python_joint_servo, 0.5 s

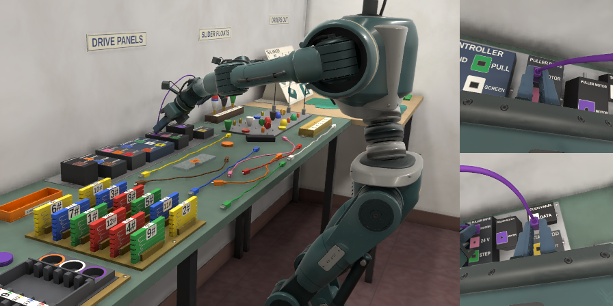R joints 58 44 -63 95 31 -62 54, 634 -231 936, 76 0 -65, -1 -100 -1, 11. L joints 75 -9 -96 37 41 -52 68, 693 -42 866, 71 1 -70, 1 -100 -1, 11. Torso joints 391. Base. Camera -244 1430 1282, 40 -88 -28, -90 -42 4
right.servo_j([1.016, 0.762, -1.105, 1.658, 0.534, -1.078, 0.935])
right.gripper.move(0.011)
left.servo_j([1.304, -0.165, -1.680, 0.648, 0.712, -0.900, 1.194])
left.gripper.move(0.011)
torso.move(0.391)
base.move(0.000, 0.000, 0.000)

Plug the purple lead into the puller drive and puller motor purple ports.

right.servo_j([1.020, 0.760, -1.104, 1.654, 0.540, -1.080, 0.931])
right.gripper.move(0.000)
left.servo_j([1.292, -0.150, -1.673, 0.658, 0.724, -0.882, 1.180])
left.gripper.move(0.000)
torso.move(0.389)
